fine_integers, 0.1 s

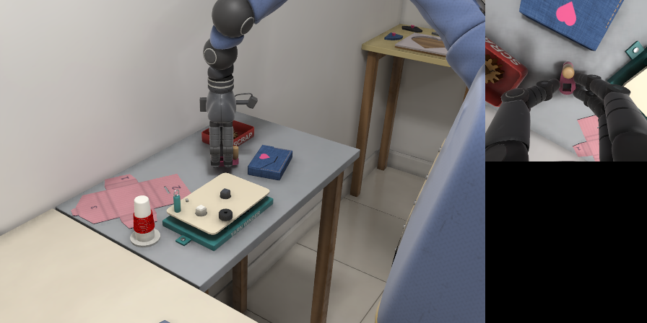R 673 -80 32, 1 -1 -100, -60 80 -1, 24, tips 0 -23 176, 15 23 178, -15 24 178. Camera -22 822 653, 50 -71 -49, -82 -58 1
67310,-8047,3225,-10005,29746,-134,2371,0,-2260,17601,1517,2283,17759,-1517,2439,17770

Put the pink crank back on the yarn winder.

66852,-7480,5413,-10655,29523,-113,877,0,-1142,17229,1517,1424,17491,-1517,1482,17492
